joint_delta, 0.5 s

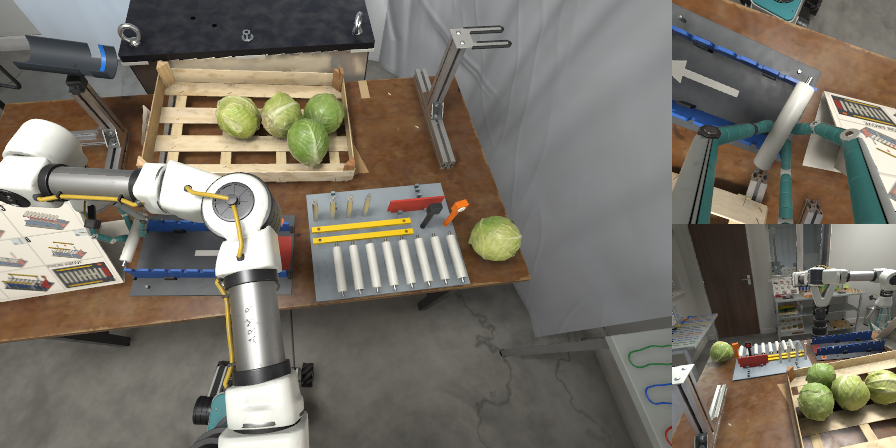R joints 106 -6 -93 82 104 -88 2, 522 220 127, -10 1 -99, 8 100 0, 22, tips 0 -22 200, 12 10 198, -11 9 198. Torso joints 253. Base. Camera 227 -263 868, 41 -2 -91, 3 -100 3

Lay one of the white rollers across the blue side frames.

R475475476475481517429485t500509498i497494498m503495498 T499 B500500500
